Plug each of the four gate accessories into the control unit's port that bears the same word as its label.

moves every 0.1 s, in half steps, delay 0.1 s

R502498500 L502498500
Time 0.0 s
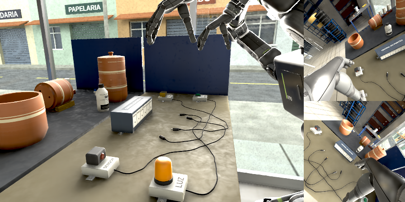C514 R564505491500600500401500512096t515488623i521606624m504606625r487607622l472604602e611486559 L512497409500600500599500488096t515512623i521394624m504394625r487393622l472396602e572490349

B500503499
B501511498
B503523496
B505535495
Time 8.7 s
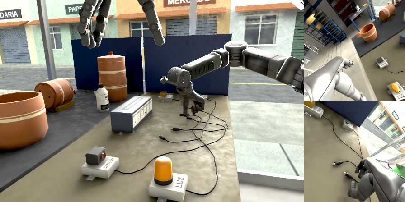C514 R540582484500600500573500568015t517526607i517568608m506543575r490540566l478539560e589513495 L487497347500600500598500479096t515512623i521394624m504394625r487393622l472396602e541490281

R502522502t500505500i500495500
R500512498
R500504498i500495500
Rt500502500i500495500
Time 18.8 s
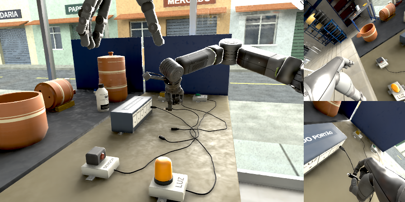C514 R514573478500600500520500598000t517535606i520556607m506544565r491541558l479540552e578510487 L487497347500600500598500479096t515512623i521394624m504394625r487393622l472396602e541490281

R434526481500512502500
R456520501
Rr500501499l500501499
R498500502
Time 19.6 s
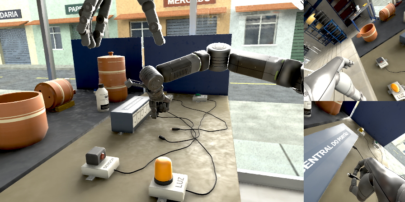C514 R500579472500600500530500595000t517535606i520556607m506545563r490542556l478542551e565514475 L487497347500600500598500479096t515512623i521394624m504394625r487393622l472396602e541490281

R502498500500502500500
R502498502
hold
hold
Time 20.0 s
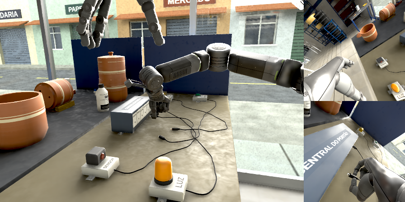C514 R500579472500600500531500595000t517535606i520556607m506545563r490542556l478542551e565515475 L487497347500600500598500479096t515512623i521394624m504394625r487393622l472396602e541490281

hold
R486498505500508500500t504515492i502485490m500500501r500501500l500499501
R469498510500514500500t504521488i503481486
R463498511500514500500t504521487i504480485
R469498508502510500500t503521487m500500499l501500500
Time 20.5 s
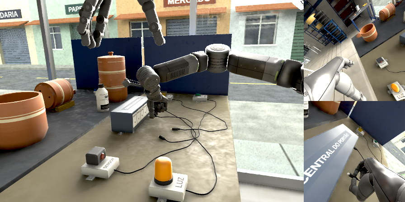C514 R497579473500600500535500594000t519535605i519555607m506545563r490543556l478541551e562516472 L487497347500600500598500479096t515512623i521394624m504394625r487393622l472396602e541490281

R478496506t503521488
R486498505
R490498503
R488498503500496502500
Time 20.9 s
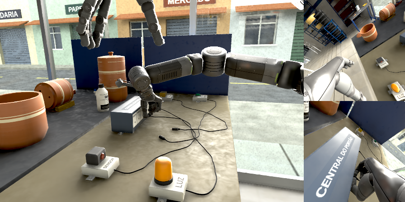C514 R492579475500600500539500592000t519536605i519556608m507545562r490543556l478541551e558518467 L487497347500600500598500479096t515512623i521394624m504394625r487393622l472396602e541490281

R486498503
R484498503500496500500
R482498501
R480498502
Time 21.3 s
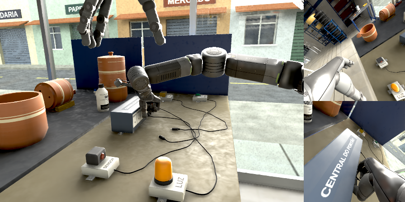C514 R490579475500600500538500593000t516537605i519556608m507545562r490543556l478541551e557519465 L487497347500600500598500479096t515512623i521394624m504394625r487393622l472396602e541490281

hold
R490498499500498502500t505520487
hold
hold
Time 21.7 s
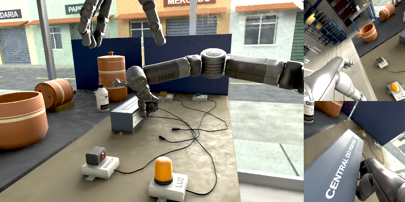C514 R489579475500600500538499593000t515537605i518556608m507545562r490543556l478541551e556520463 L487497347500600500598500479096t515512623i521394624m504394625r487393622l472396602e541490282

R498498500t504515491i504483489
R506496500t502505497i501493497
R506498500t500499500i500500501
R506498498t500499500i500501500
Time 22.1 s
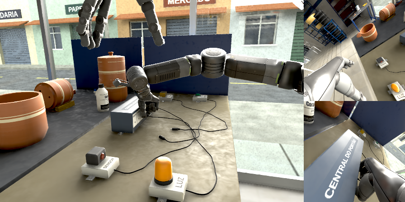C514 R489579476500600500537500593000t515536605i518557609m507545562r490543556l478541551e557519465 L486497347500600500598500479096t515512623i521394624m504394625r487393622l472396602e541490282

R508498495t500499500i500501499
R514496495t500497501i500501499
R523488492t500494500i499506499m500499502r500499501l500499501e511484513
R535476487t501491501i499509499m500499506r500498504l500499504
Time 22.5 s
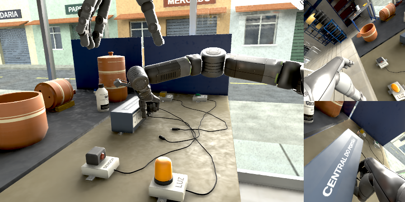C514 R490579475500600500537500593004t515534606i518560608m507545562r490543556l478541551e557519466 L486497347500600500598500479096t515512623i521394624m504394625r487393622l472396602e541490281

R554466478500494500500t502494500i499508499m500499508l500499503
R571462462500488500500t502499501i500503500m500499507r500497504l501499506e544462545
R582472447498484500500t502499500i500502500m500500505r500499505e547452538
R589484435498482498500m500500504e540458529
